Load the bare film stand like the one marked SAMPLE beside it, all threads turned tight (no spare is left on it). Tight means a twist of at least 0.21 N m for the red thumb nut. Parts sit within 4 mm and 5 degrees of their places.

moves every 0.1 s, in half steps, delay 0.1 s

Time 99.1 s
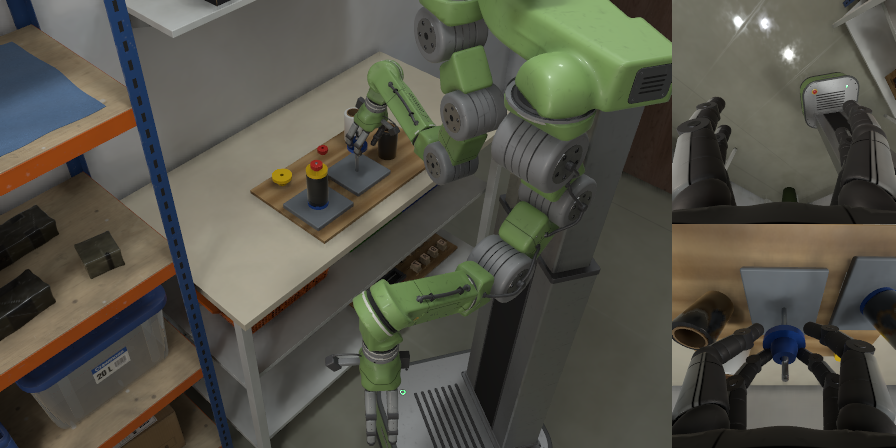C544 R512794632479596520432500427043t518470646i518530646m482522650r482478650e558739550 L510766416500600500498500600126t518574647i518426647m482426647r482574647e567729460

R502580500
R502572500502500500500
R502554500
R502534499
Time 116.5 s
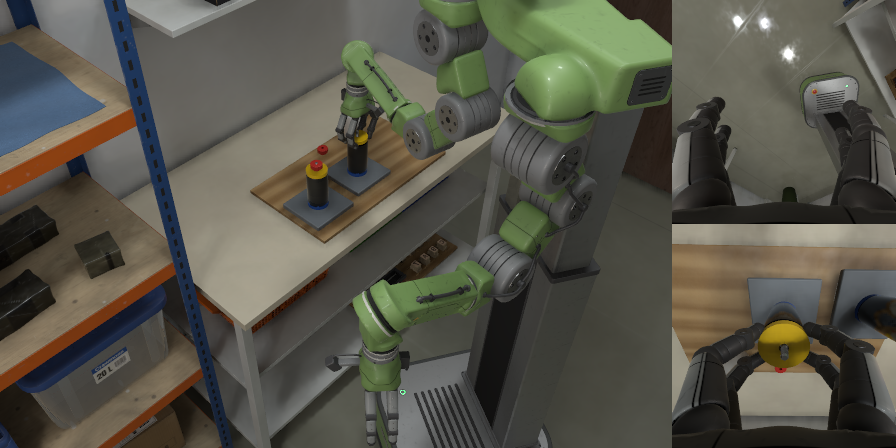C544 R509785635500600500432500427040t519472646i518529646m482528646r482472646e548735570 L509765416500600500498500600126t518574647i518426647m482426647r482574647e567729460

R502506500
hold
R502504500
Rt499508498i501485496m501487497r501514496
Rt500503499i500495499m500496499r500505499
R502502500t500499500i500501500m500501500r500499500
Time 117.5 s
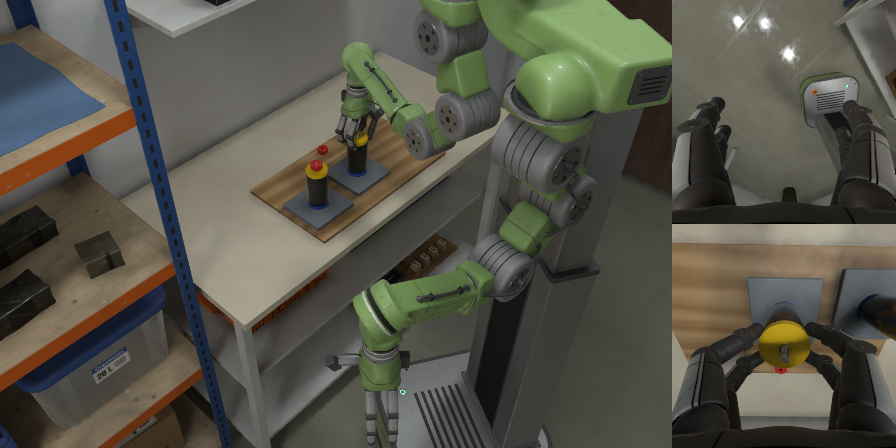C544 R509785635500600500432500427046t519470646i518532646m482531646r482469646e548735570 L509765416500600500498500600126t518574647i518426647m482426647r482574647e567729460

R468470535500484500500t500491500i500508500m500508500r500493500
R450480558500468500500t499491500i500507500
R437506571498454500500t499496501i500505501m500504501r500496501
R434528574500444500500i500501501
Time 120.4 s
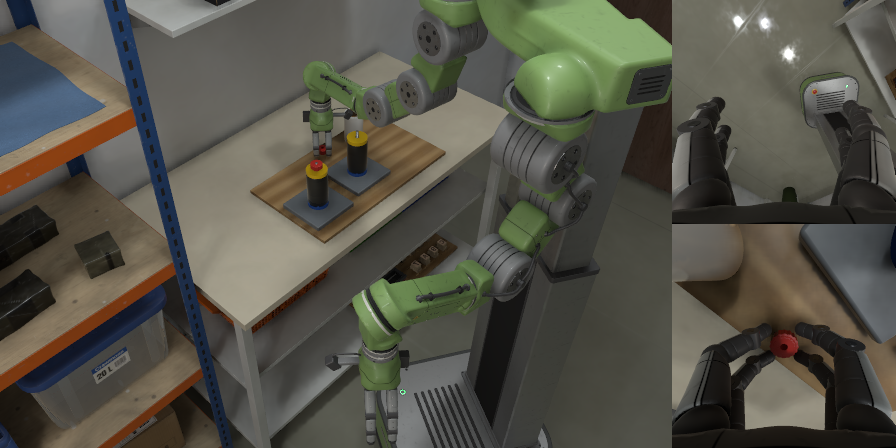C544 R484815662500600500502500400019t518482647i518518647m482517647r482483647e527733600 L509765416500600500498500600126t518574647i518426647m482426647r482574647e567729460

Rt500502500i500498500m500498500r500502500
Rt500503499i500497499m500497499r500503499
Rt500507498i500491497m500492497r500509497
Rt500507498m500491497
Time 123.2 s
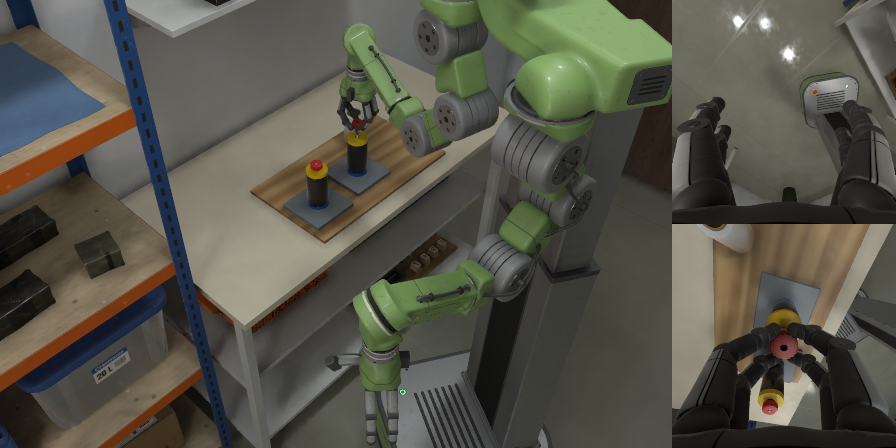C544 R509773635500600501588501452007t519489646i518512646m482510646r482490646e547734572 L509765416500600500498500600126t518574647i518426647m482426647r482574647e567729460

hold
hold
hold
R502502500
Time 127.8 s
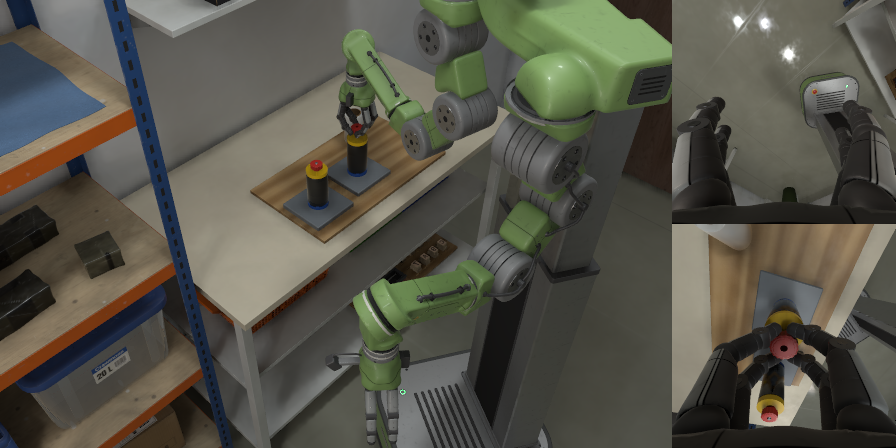C544 R509777634500600501588501452005t519490646i518511646m482510646r482491646e547736571 L510765416500600500498500600126t518574647i518426647m482426647r482574647e567729460

R500502498i502488495m502490496r502510496
Ri502488495m502490496r502510496
R500502498i502488495m502490496r502510496
Ri502488495m502490496r502510495
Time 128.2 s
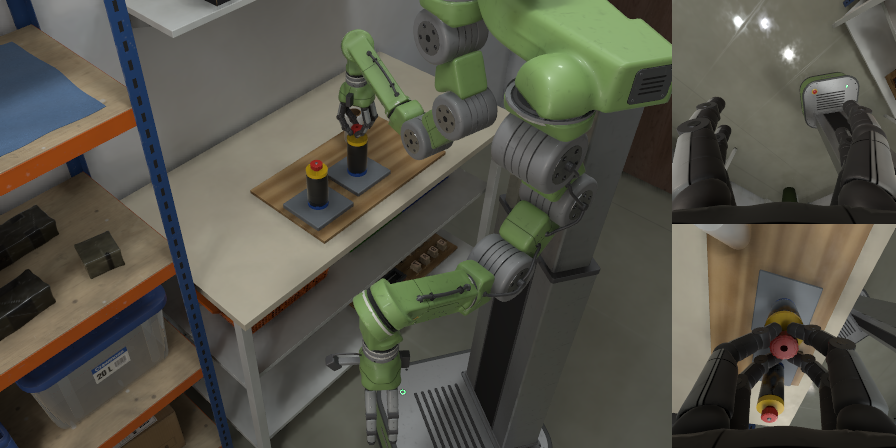C544 R509777634500600500588500452005t519490646i518511646m482510646r482491646e547736572 L510765416500600500498500600126t518574647i518426647m482426647r482574647e567729460

R500502498i502488495m502490496r502511495
R502502500i502488495m502490496r502511495
R502504500i502488495m502490496r502510496
Ri502488495m502490496r502510496
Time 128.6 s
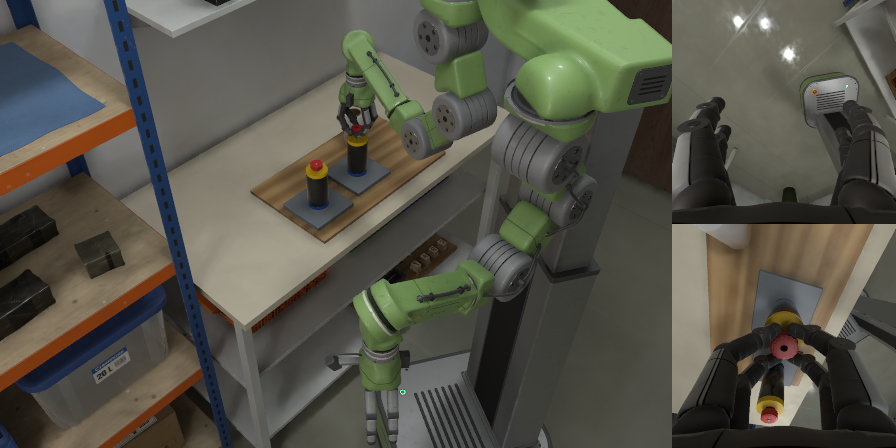C544 R509778635500600500588500452005t519490646i518511646m482510646r482491646e547737572 L509765416500600500497500600126t518574647i518426647m482426647r482574647e567729460

R500502498t499505498i502492497m502494498r502506498
R502502499i502492497m502494498r502507497
R502504499i502491497m502493498r502507497
Rt499506497i502490496m502492497r502508496
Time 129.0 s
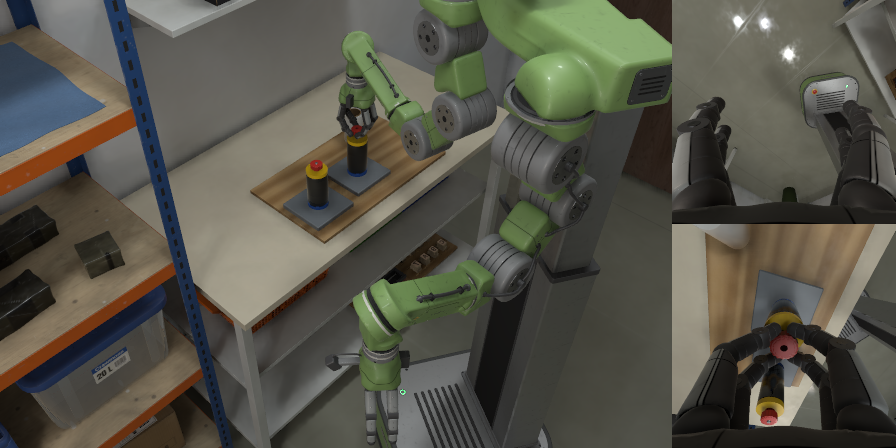C544 R509778635500600500588500452005t519490646i518511646m482510646r482490646e547737571 L510765416500600500498500600126t518574647i518426647m482426647r482574647e567729460

R500502500i502490496m502492497r502508496
R500502500i502490496m502492497r502508497
R502502499i502490496m502492497r502508497
R502504499t499506498i502490496m502492497r502508497
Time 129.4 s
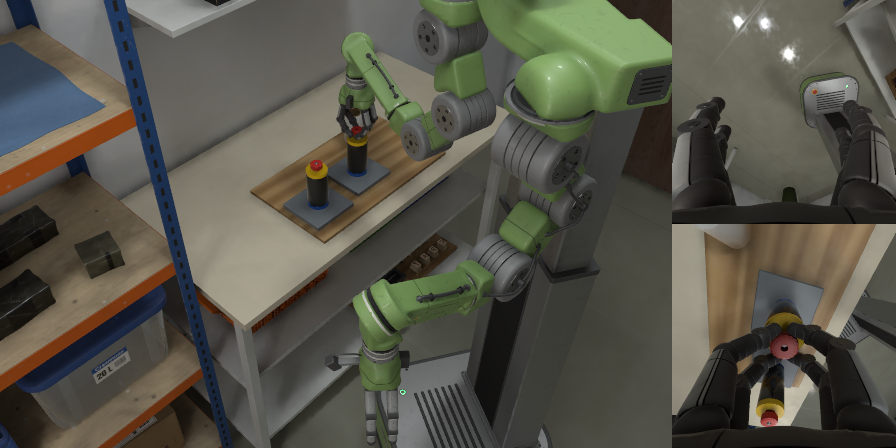C544 R509779635500600500588500452005t519490646i518511646m482510646r482490646e547737571 L509765416500600500498500600126t518574647i518426647m482426647r482574647e567729460

Ri502490496m502492497r502508497
R500504500i502490496m502492497r502509497
R500502500t499507497i502489495m502492496r502509496
R502504499i502489495m502491496r502509496
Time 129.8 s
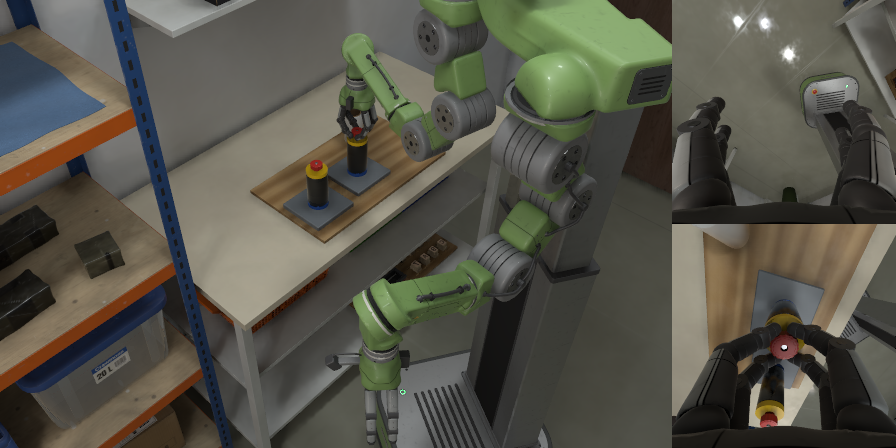C544 R509780635500600500588500452005t519490646i518511646m482510646r482491646e547738571 L510765416500600500498500600126t518574647i518426647m482426647r482574647e567729460

Rt499507497i502489495m502491496r502509496
Ri502488495m502491496r502510496
R500506500t499508497i502488495m502490496r502510496
R500504500500500502500i502488495m502490496r502510496
Ri502488495m502490496r502510496
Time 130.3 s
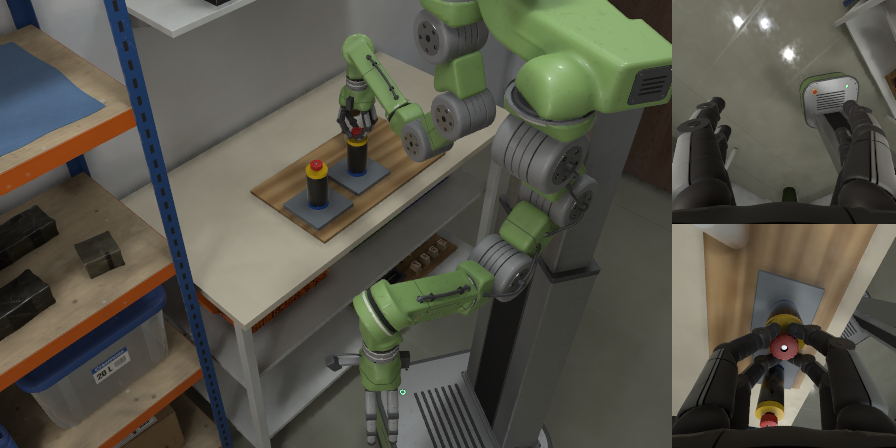C544 R509780635499600500588501452005t519490646i518511646m482510646r482491646e547738571 L510766416500600500498500600126t518574647i518426647m482426647r482574647e567729460

Ri502488495m503490496r503510496
R502502499i503488495m503490496r503510496
R500500500i503488495m503490496r503510496
Ri503488495m503490496r503510496
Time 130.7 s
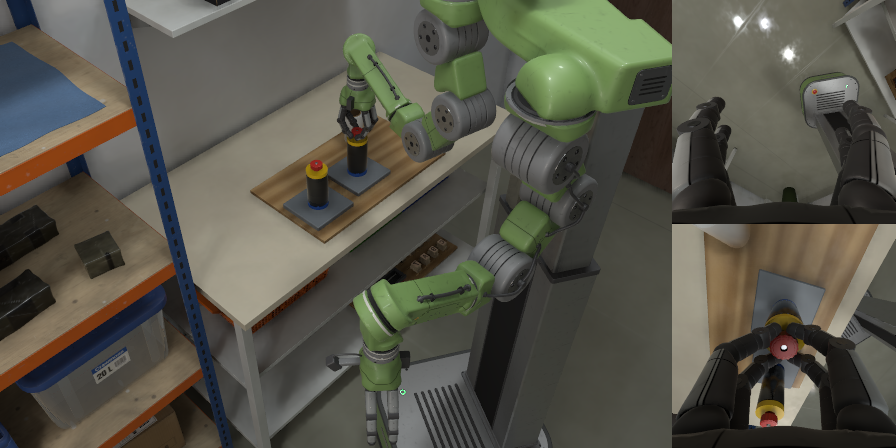C544 R509780635499600500588501452005t519490646i518511646m482510646r482491646e547738571 L510765416500600500498500600126t518574647i518426647m482426647r482574647e567729460

Ri503488495m503490496r503510496
Ri503488495m503490496r503510496
Ri503488495m503490496r503510496
R500500500500506500500i503488495m503490496r503509496
R500500500500526500500i503489495m503491496r503509496
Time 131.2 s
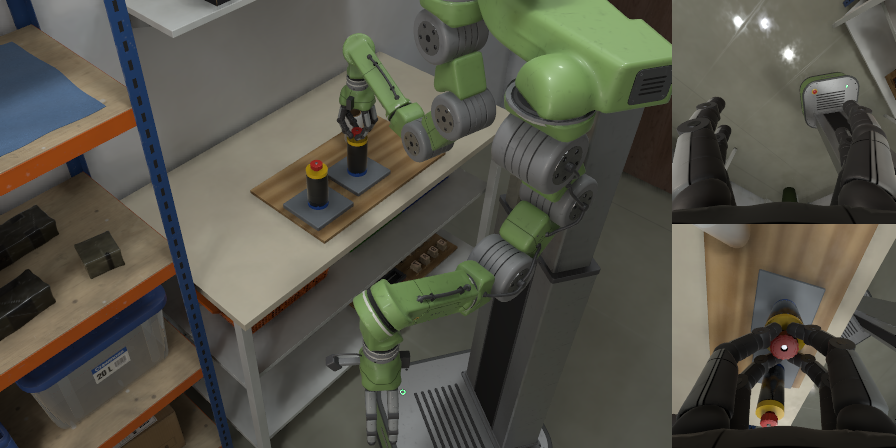C544 R509780635499600500587501450005t519490646i518511646m482510646r482491646e547738571 L510765416500600500498500600126t518574647i518426647m482426647r482574647e567729460

R500502500500554500500t499507497i503489496m503491497r503508497
R500502500500584500500i503489496m503491497r503508497
R500500500498606501500i503489496m503491497r503508497
R500502500498616501500t499506497i503489495m503491496r503508496
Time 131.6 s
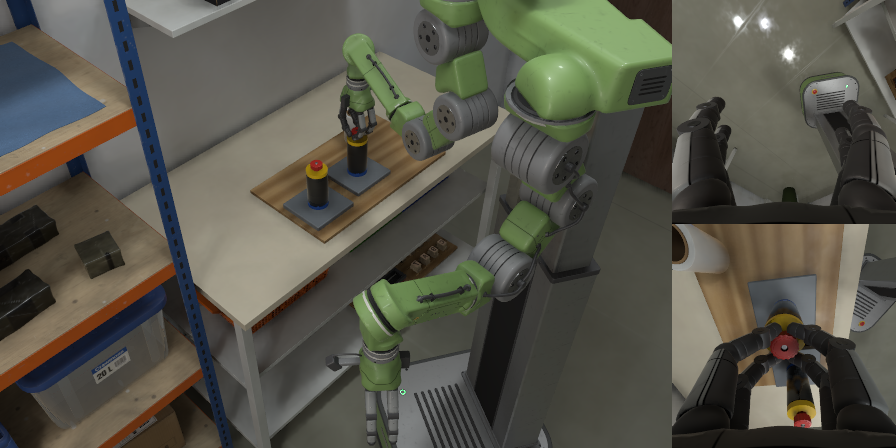C544 R509780635499600500538500408005t519490646i518511646m482510646r482491646e548735571 L510765416500600500498500600126t518574647i518426647m482426647r482574647e567729460

R500502500498620500500i503489495m503492496r503508496
R500502500498620500500i503490496m503492497r503507497
R500502500498618500500t499507497i503489496m503491497r503508497
R500500500498618500500t499508497i503488495m503490496r503509496
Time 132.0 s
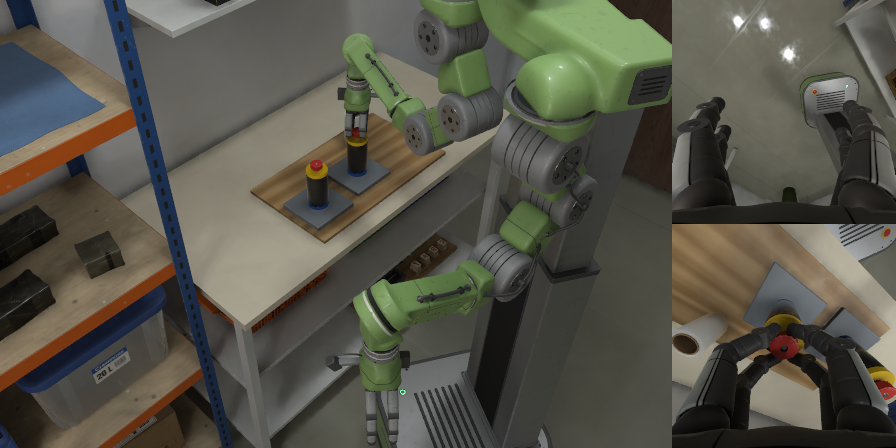C544 R509780635499600500464499407005t519490646i518511646m482510646r482491646e548731570 L510765416500600500498500600126t518574647i518426647m482426647r482574647e567729460

R500502500498618500500i503488495m503490496r503510496
R500502500500618500500i503488495m503490496r503510496e503490497
R500500500500618502500i503488495m503490496r503510496
R500502500498618501500i503488495m503490496r503510496
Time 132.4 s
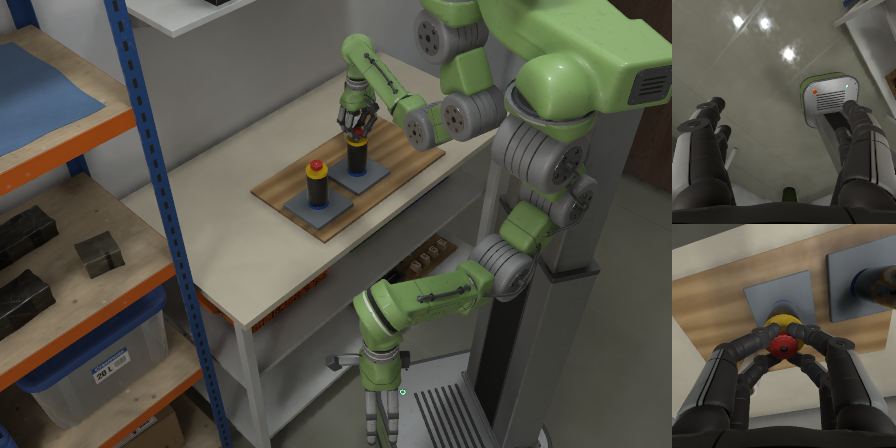C544 R509780635499600500406499466005t519490646i518510646m482509646r482491646e548728569 L510765416500600500498500600126t518574647i518426647m482426647r482574647e567729460

R500502500498618501500i503489495m503490496r503510496
R500502500498618500500i503489495m503491496r503510496
R500502500498618500500i503489495m503491496r503510496
R500502500498618500500i503489495m503491496r503510496
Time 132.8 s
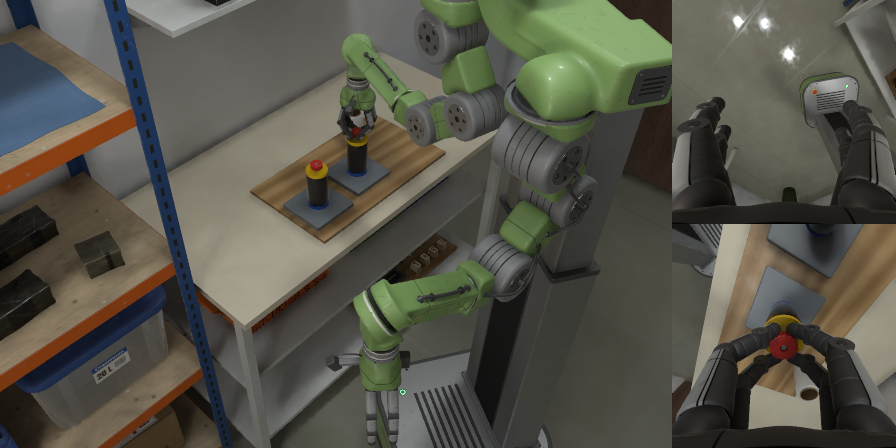C544 R509780635499600500413499549005t519490646i518510646m482509646r482491646e548724569 L510765416500600500498500600126t518574647i518426647m482426647r482574647e567729460

R500502500500618502500i503489495m503491496r503510496
R500502500500618502500i503489495m503491496r503510496e501490496
R500502500498618500500i503489495m503491496r503510496e500500500
R498502500498618500500i503489495m503491496r503510496
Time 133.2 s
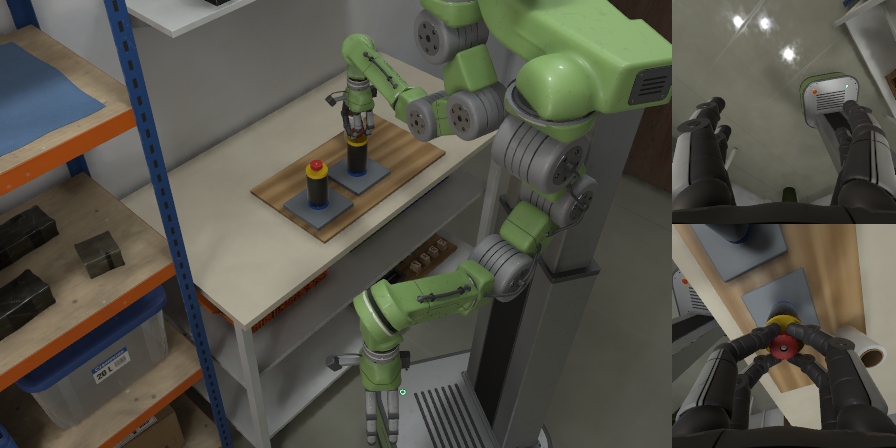C544 R509780635499600500480500598005t519490646i518510646m482509645r482491646e549721569 L510765416500600500498500600126t518574647i518426647m482426647r482574647e567729460

R498502500498618500500i503489495m503491496r503510496e500502498
R500502500500618502500i503489495m503490496r503510496e500504498
R500502500500618502500i503488495m503490496r503509496e500508498
R500502502498618500500t499508496i503488495m503490496r503509496
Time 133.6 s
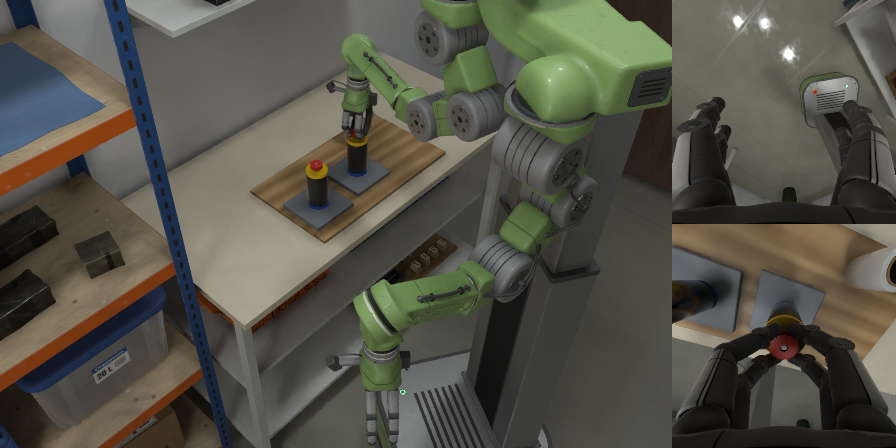C544 R509780635499600500561501579005t519490646i518511646m482510645r482491646e549721569 L510765416500600500498500600126t518574647i518426647m482426647r482574647e567729460

R500502502498618500500i503488495m503490496r503509496
R500502502500618500500i503488494m503490496r503509496
R500502500500608500500i503488495m503490497r503509497
R500500502500566500500i503488495m503490497r503509497
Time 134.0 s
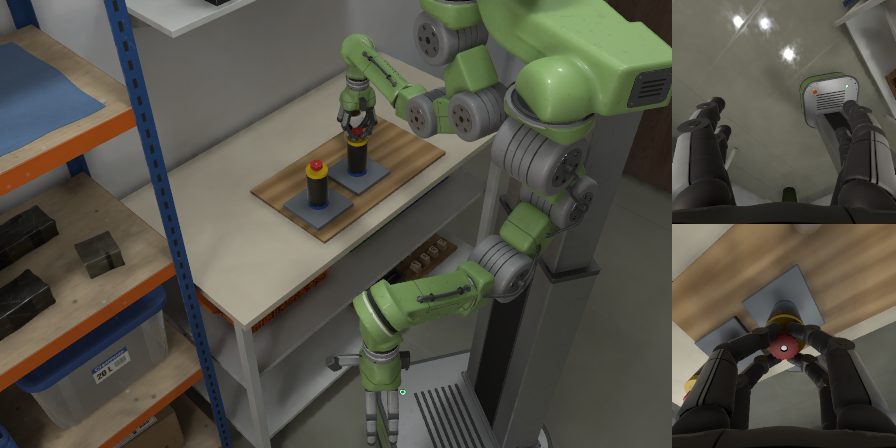C544 R509780635499600500600501508004t519490646i518511645m482510646r482491645e549718569 L510766416500600500498500600126t518574647i518426647m482426647r482574647e567729460

R500502502500524500500i503488495m503490497r503509497
Ri503488495m503490496r503509496
Ri503488495m503490496r503509496
R500500500500500500500i503488495m503490496r503509496
Ri503488495m503490496r503509497
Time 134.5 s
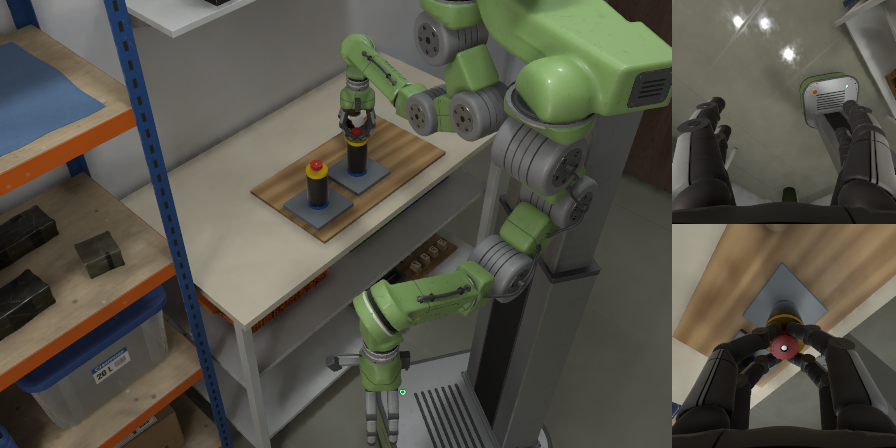C544 R509780635499600500600501496005t519490646i518511646m482510646r482491646e549717569 L510765416500600500498500600126t518574647i518426647m482426647r482574647e567729460

Ri503488495m503490496r503509497
Ri503488495m503490496r503509497
Rt499506498i503490496m503492497r503507497
R500502502500496500500t500502499i501496499m501497499r501503499
R500502502500492500500t500499500i500501500m500501500r500499500e500508500
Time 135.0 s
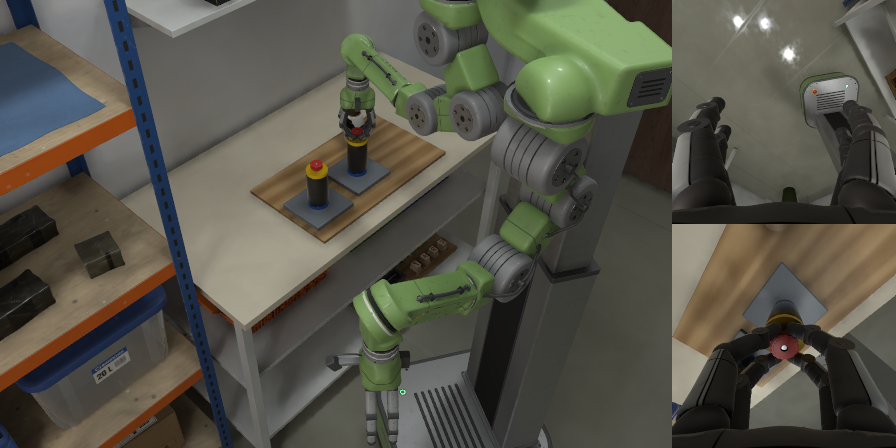C544 R509780635499600500600501497005t519490646i518511646m482510646r482491646e549717569 L510765416500600500498500600126t518574647i518426647m482426647r482574647e567729460

R500502500500476502500t500499500i500501500m500501500r500499500e500516498 Le500500500
R501502502501454502500t500498500i500501500m500502500r500498500
R501502502502422500500t500497500i500501500m500503500r500498500
R502502500502394499500t499494500i500505500m500507500r500493500
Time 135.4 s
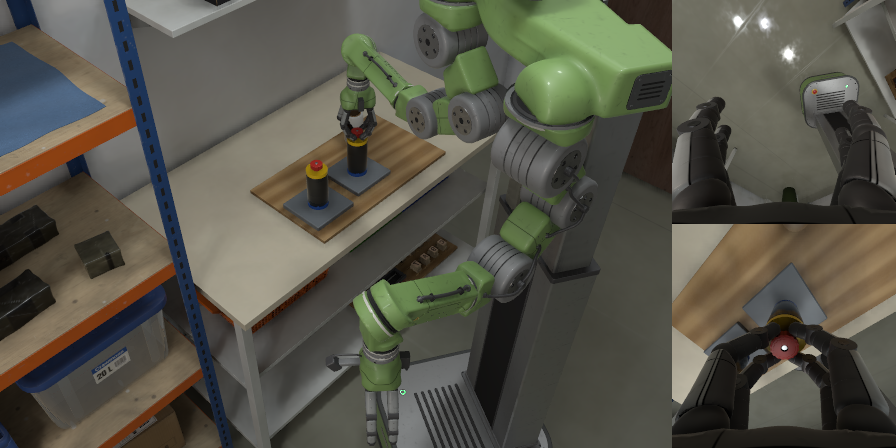C544 R509780635499600500596501529010t519488646i518514646m482511646r482489646e549720569 L510765416500600500497500600126t518574647i518426647m482426647r482574647e567729460

R500500502502378500500t499491500i500507500m500510501r500491500
R500500502500376500500t499491501i500507500m500510501r500491500
R502500500502376500500t500496501i500503500m500505501r500496500
R502498500502376500500t500500501m500501500
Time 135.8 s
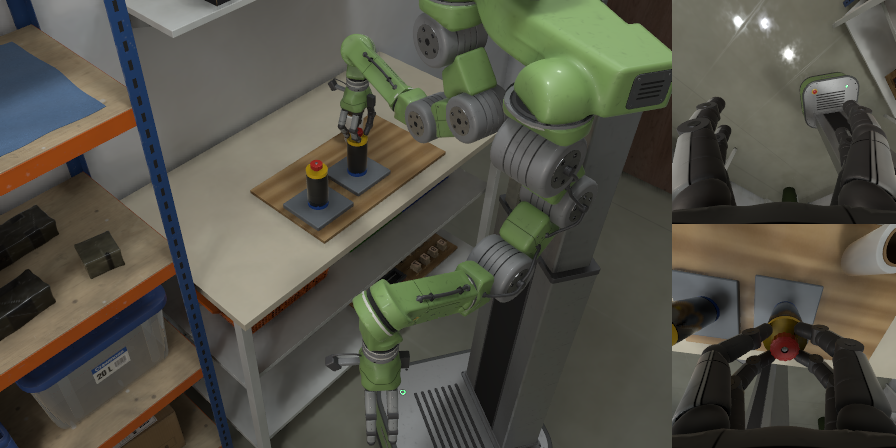C544 R509780635499600500527500596026t518479647i518521646m482521647r482480646e549723569 L509765416500600500498500600126t518574647i518426647m482426647r482574647e567729460

R502498499502378500500i500499500m500498500
R502498500502378500500
R502500500502378500500
R502500500500378498500
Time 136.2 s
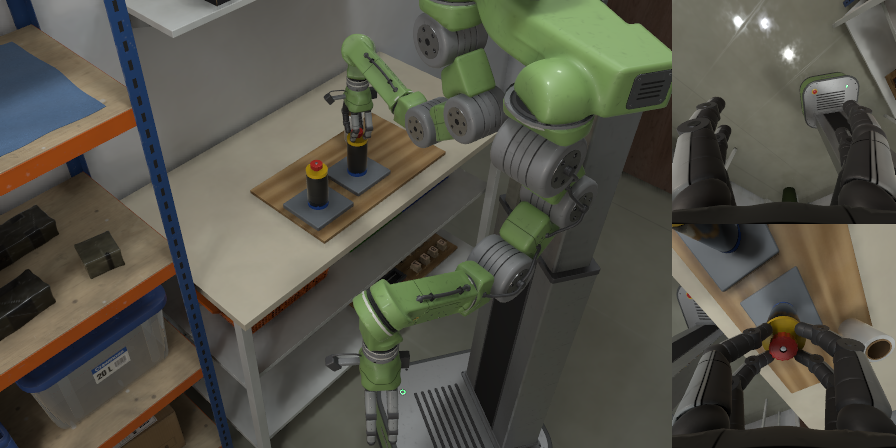C544 R509780635498600500451499587024t518480647i518520646m482519647r482480646e548727569 L509765416500600500498500600126t518574647i518426647m482426647r482574647e567729460

R502498500502376499500
R502498500502376500500
R502498499500378500500
R502500499500378500500
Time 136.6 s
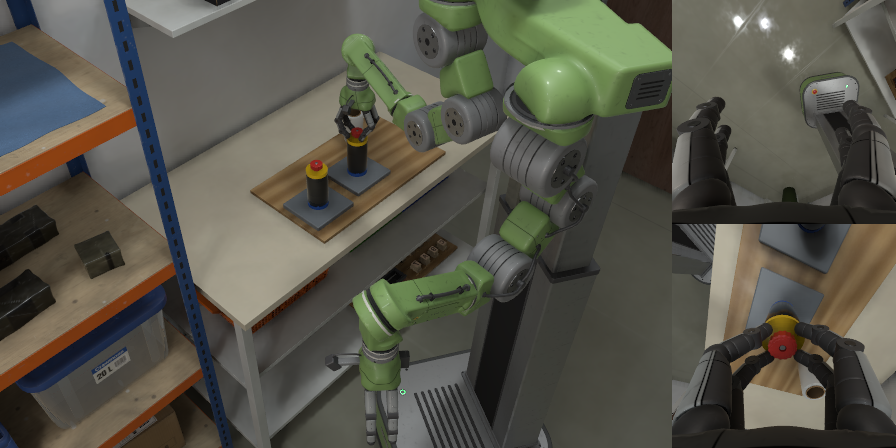C544 R509780635499600500401499517023t518480647i518520646m482519647r482480646e548730570 L509765416500600500498500600126t518574647i518426647m482426647r482574647e567729460

R500500500502378500500
R502498500502378500500
R502498500502378500500
R502500500502376500500
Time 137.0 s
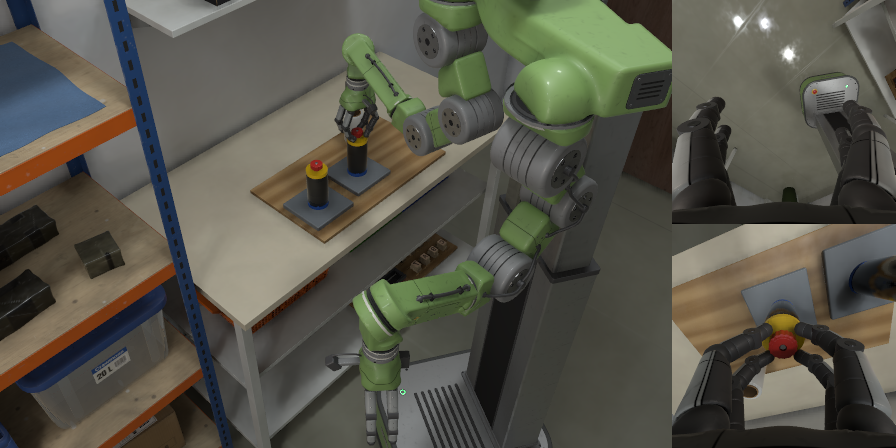C544 R509780635498600500433499426023t518480647i518520646m482519647r482480646e548733570 L509765416500600500498500600126t518574647i518426647m482426647r482574647e567729460

R500500500502378500500
R502498499502378499500
R502498499502378499500
R502498500502376500500
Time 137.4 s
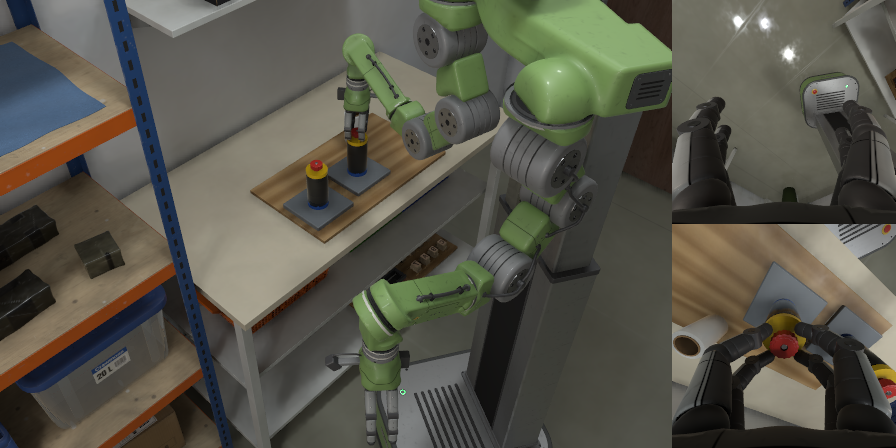C544 R509780635499600500516500401023t518480647i518520646m482519647r482480646e547737571 L509765416500600500498500600126t518574647i518426647m482426647r482574647e567729460

R502498500502378500500
R502498500502378500500
R502500499500378500500
R502500499500384500500
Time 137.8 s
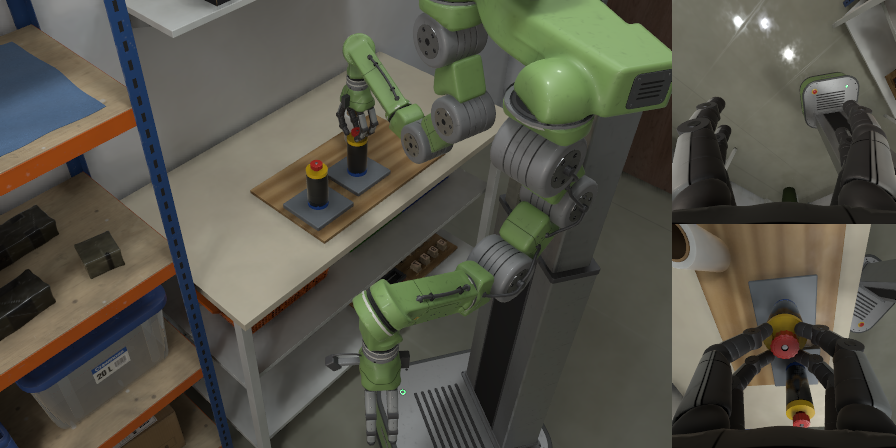C544 R509780635499600499587501450023t518480647i518520646m482519647r482480646e547740572 L509765416500600500498500600126t518574647i518426647m482426647r482574647e567729460

R502498500502422500500
R500498500502468500500
hold
hold
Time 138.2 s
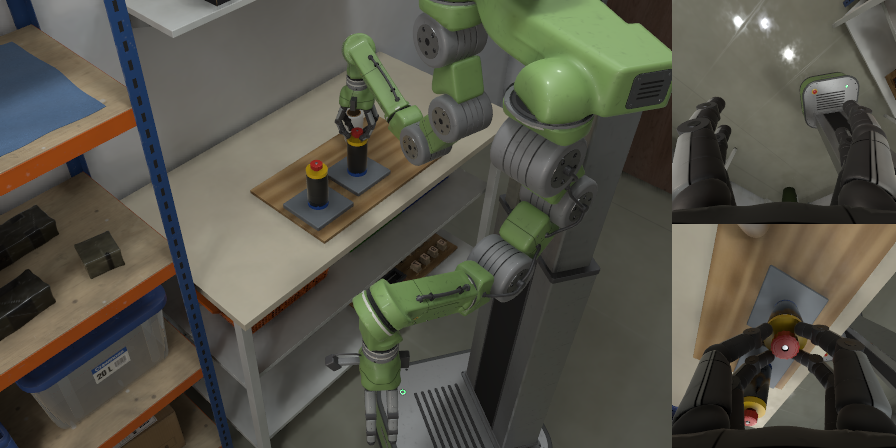C544 R509780635499600500596501473023t518480647i518520646m482519647r482480646e547741572 L509765416500600500498500600126t518574647i518426647m482426647r482574647e567729460

Rt500503500i500498500m500498500r500501500
R502500499500504500500t500506500i500495500m500495500r500504500
R502500499500506500500
R502498500500510500500t500505500i500495500m500495500r500504500
R502498500500526500500t500502500r500504500
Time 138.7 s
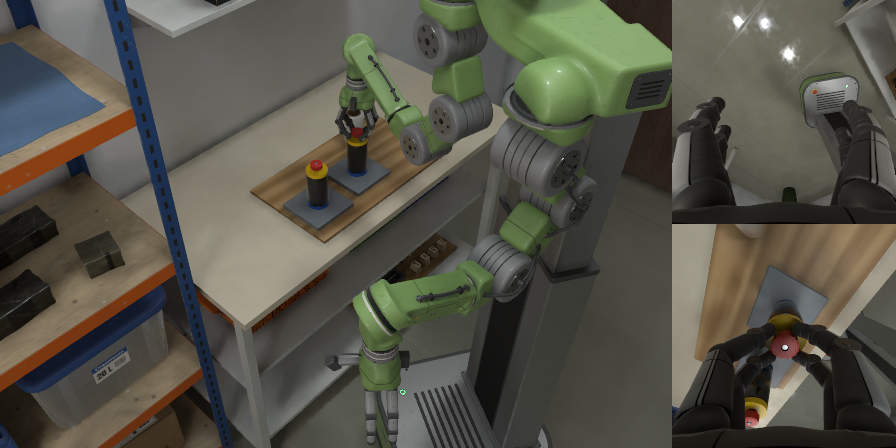C544 R509780635499600500595501468014t518486647i518516647m482515647r482484646e547741572 L509765416500600500498500600126t518574647i518426647m482426647r482574647e567729460

R502500500498548500500t500502499i500497499m500497499r500502499
R502500499498580500500t500505498i500492497m500492497r500506498
R502500499500606500500t500506497m500490496r500507497
R500498500500618500500t500506497i500492497m500490496r500507497
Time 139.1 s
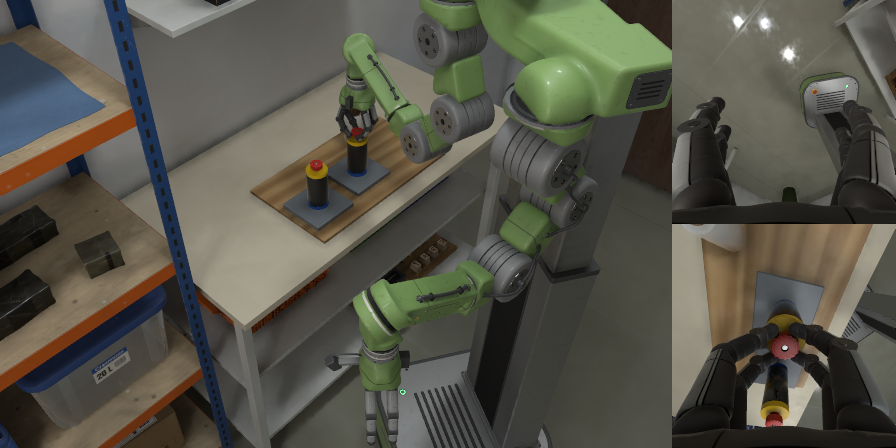C544 R509780635499600500573500432007t518488646i518512645m482513646r482487645e547738571 L509765416500600500498500600126t518574647i518426647m482426647r482574647e567729460

R500498500498620501500t500506497i500493497m500491496r500507497
R500498500498620501500t500506498i500492497m500490496r500507498
R500498500500620500500t500507498i500490496m500489496r500508498
R500498500500622500500i500490496m500488495r500509497
